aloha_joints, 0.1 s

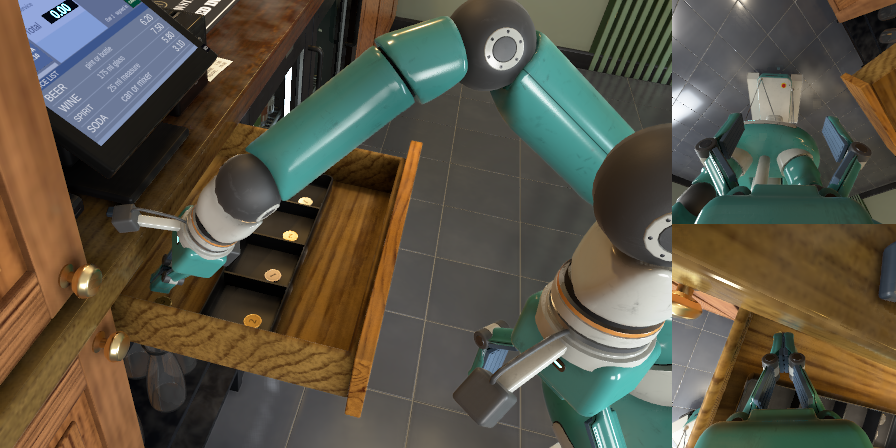R joints 23 35 87 -62 32 38, 585 -517 56, 35 -40 -85, -36 -89 27, 0. L joints -43 38 73 -14 83 47, 433 -73 244, 0 0 -100, 0 -100 0, 96. Torso joints 485. Camera 715 33 650, -44 -61 -66, -85 52 9
[-0.755, 0.657, 1.283, -0.253, 1.450, 0.817, 1.00, 0.410, 0.614, 1.513, -1.091, 0.560, 0.660, 0.00, 0.485]

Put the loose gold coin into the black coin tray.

[-0.756, 0.657, 1.283, -0.253, 1.450, 0.817, 1.00, 0.419, 0.621, 1.501, -1.023, 0.552, 0.747, 0.39, 0.485]
